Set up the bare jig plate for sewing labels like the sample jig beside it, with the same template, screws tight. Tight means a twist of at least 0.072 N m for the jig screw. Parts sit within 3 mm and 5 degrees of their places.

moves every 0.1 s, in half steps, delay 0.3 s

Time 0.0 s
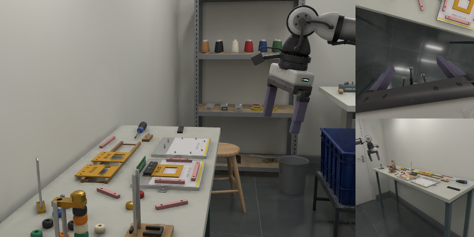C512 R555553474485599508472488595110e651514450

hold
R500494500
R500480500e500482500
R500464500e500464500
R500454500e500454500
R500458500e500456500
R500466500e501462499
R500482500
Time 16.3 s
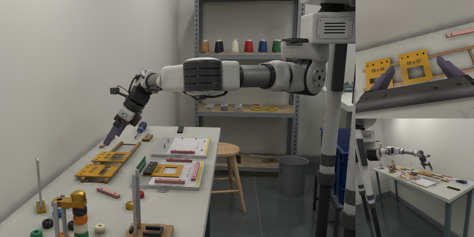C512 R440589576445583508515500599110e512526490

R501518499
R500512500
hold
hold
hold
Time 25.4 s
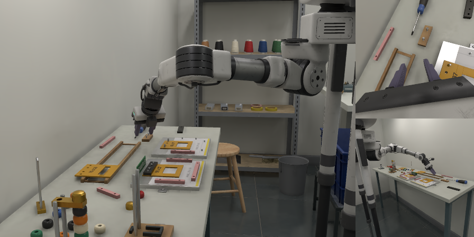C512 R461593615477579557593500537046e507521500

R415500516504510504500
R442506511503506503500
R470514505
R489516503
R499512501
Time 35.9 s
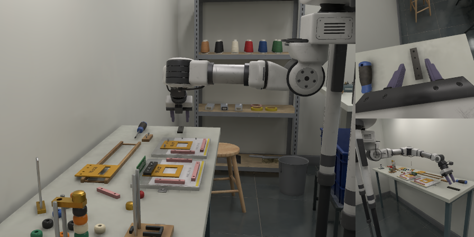C512 R500595678505583556600500492052e499530555

R501508504500500500485
R502518507
R502528510
R502534513
R502532513
R500526508
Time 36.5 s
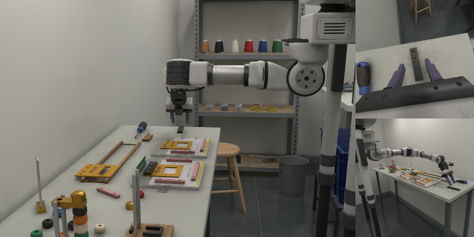C512 R500598678505583556600500492052e499531556

R500518506
R500510503
R501504501
R500502500
hold
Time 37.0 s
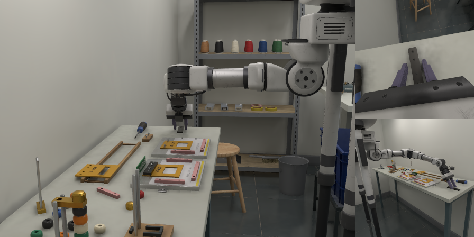C512 R500605681505583556600500492037e500535559

hold
hold
R500500500500500500463
hold
hold
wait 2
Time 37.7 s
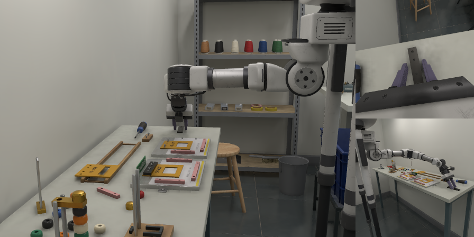C512 R500605681505583556600500492036e500536559

hold
R500494500
R500482500
R497464486
R492444459
R486440425500502500500
R480450397500504500500
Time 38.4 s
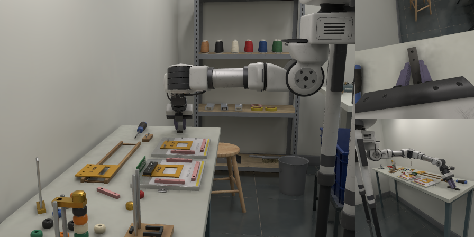C512 R500604681505583556600500492023e500535559

R475466379
R474476372499504499500
R474486369499504499500
R474492369500504500500
R474498369500504500500
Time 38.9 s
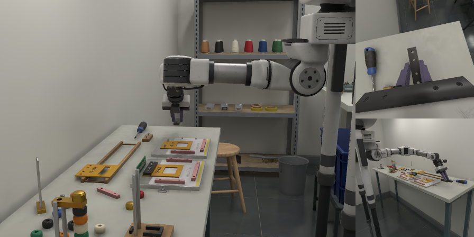C512 R496591660505583556600500491023e498527538

R472504370500506500500
R477510383
R481514404
R486520434499502499500
R494524466
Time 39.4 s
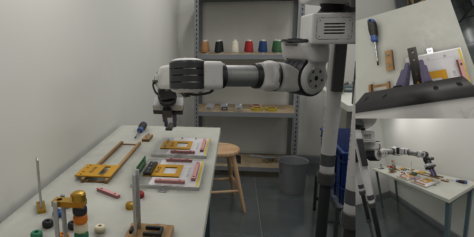C512 R489589626507583556599501487023e504528505

R497522489
R499516499
hold
R500502500
hold
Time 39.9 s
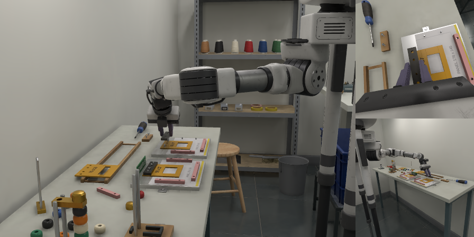C512 R486594611508583555599500485023e510532493

hold
hold
hold
R500500500
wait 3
R501502501
R501506501
R503510500
R501512499
R500516500
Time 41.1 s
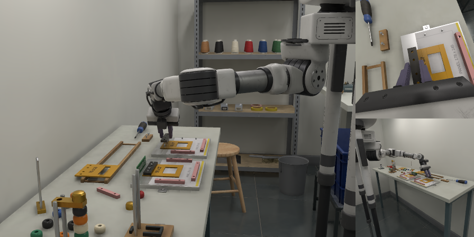C512 R486596611508583555599500485023e509532493

R499518501
R500518500500498500500
R500512500
R501506499500500500500
hold
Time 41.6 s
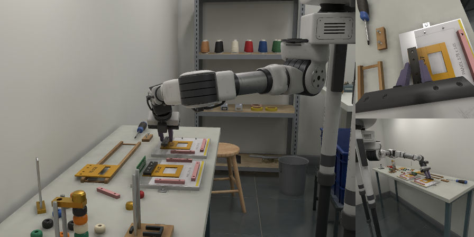C512 R486600611508583555599500485023e509534494

hold
R501504499500500500513
hold
hold
hold
R500500500
